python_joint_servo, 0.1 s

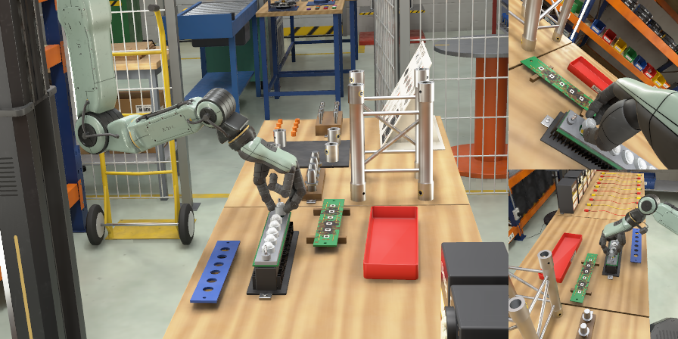R joints 26 -6 116 15 -75 -23, 499 -132 97, 1 0 -100, 100 -5 1, 17, tips 20 38 148, 31 75 150, 8 74 150, -14 51 67. Torso joints 741. Camera 616 -1909 736, -9 95 -30, 100 8 -6
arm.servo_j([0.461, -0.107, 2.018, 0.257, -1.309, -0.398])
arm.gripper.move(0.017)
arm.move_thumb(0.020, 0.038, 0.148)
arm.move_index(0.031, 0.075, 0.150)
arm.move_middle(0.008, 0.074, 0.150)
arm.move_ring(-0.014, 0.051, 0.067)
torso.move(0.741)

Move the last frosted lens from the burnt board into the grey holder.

arm.servo_j([0.462, -0.116, 2.026, 0.254, -1.313, -0.399])
arm.gripper.move(0.003)
arm.move_thumb(0.021, 0.048, 0.145)
arm.move_index(0.030, 0.070, 0.149)
arm.move_middle(0.008, 0.068, 0.148)
arm.move_ring(-0.014, 0.050, 0.068)
